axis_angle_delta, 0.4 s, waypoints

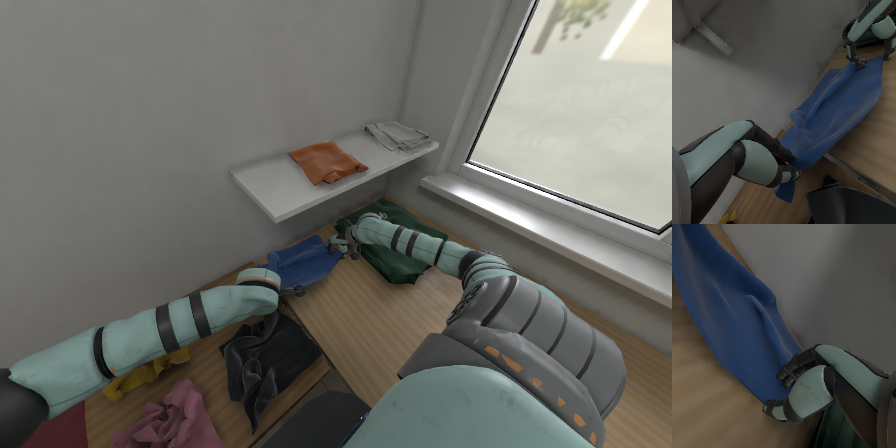R 464 -404 880, 3 1 -100, 96 27 3, 28, tips 13 19 105, 17 60 105, 4 59 105. L 427 -135 962, 6 -2 -100, -96 26 -6, 0, tips 12 -31 105, 18 -44 106, 3 -44 105. Base. Head -40 40. Camera 75 -57 1490, 56 -49 -67, -64 -77 2

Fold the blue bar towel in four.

right position: 0.4 0.2 -0.4; rotation: 0.04 0.29 0.96 1.0; gripper: 2.8; thumb: 0.0 0.0 0.0; index: 0.0 0.0 0.0; middle: 0.0 0.0 0.0
left position: 0.0 0.0 0.0; gripper: 0.0; thumb: 0.3 -2.1 -0.9; index: -0.2 1.6 -0.7; middle: 0.1 0.4 -0.2
base: 0.0 0.0 0.0
head: 0.1 0.0
